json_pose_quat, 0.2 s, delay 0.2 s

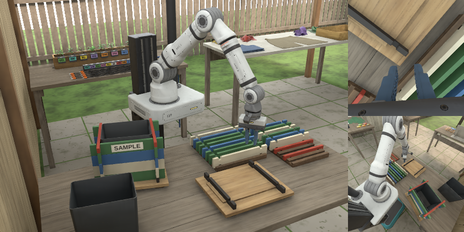R 577 130 152, 1 0 -100, -84 -54 -1, 24. Base. Camera 1488 -856 880, -77 49 -41, 55 83 -3
{"arm": {"position": [0.577, 0.130, 0.152], "rotation": [0.002, -0.878, 0.479, -0.002], "gripper": 0.024}, "base": [0.000, 0.000, 0.000]}

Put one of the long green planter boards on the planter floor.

{"arm": {"position": [0.533, 0.138, 0.168], "rotation": [0.001, -0.792, 0.611, -0.001]}}
